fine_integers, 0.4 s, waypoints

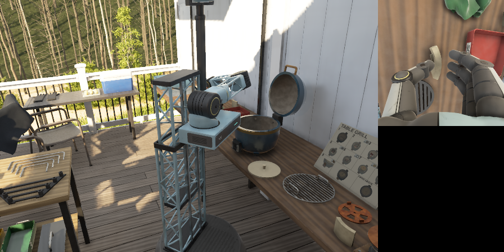R -304 875 103, -6 35 -94, 62 75 24, 31, tips 0 -28 176, 30 26 178, 0 26 178, -30 26 178. Base. Camera 690 -1177 894, -49 78 -38, 86 51 -5
-30423,87504,10282,-9453,-27730,-4654,3136,0,-2836,17620,3034,2627,17810,0,2630,17804,-3034,2648,17813,0,0,0

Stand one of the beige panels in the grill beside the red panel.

-30285,87397,6181,-9438,-27709,-4693,2860,0,-2720,17620,3034,2429,17810,0,2430,17800,-3034,2450,17813,1,0,-2
